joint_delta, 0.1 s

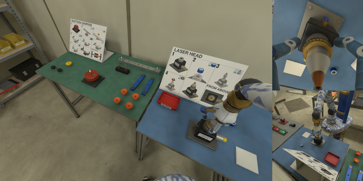R joints 2 17 30 108 -10 57 18, 441 164 124, 0 0 -100, 97 24 0, 71, tips 0 -43 146, 37 21 146, -38 22 146. Torso joints 496. Base. Camera -8 210 668, 44 49 -75, 75 -66 0

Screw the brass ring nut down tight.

R538508546500483503235501t500500500i500500500m499500500 B500500500
